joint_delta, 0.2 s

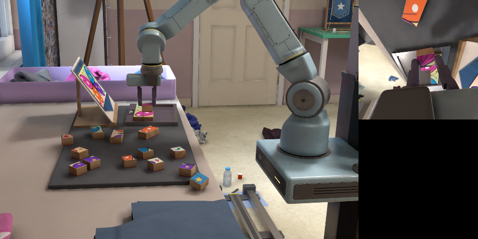R joints 35 29 33 106 -36 59 -97, 532 -86 97, 0 0 -100, 100 -3 0, 31. Torso joints 374. Camera 625 1346 482, -12 -95 -30, -99 12 1

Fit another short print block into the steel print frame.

R557508484491500498447496
